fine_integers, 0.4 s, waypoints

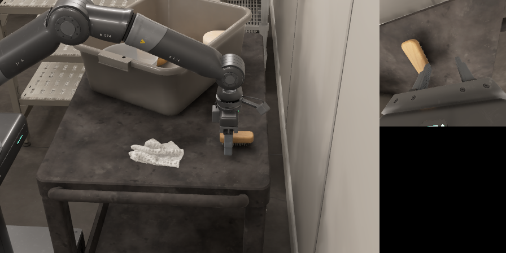R 780 19 867, 0 2 -100, 1 -100 -2, 61. Camera 795 -1216 1781, -8 82 -57, 100 8 -2
78018,1937,86721,-31201,-123,18,6122

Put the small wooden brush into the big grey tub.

78970,5458,88014,-31372,-777,-26,6622
